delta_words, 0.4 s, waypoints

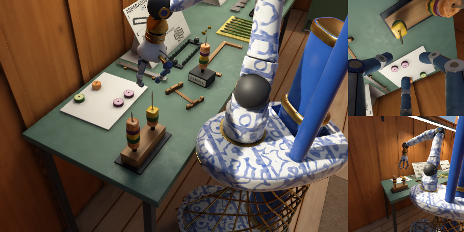R -68 614 848, -17 98 3, -98 -17 -6, 52, tips 0 -34 146, 30 17 146, -30 17 147. Base. Camera 1676, 2 68 74, 100 -3 0

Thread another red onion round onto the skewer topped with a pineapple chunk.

R left 82 down 98 away 97 ccw 14 tipright 6t500501500i500500500m500500500 B500500500
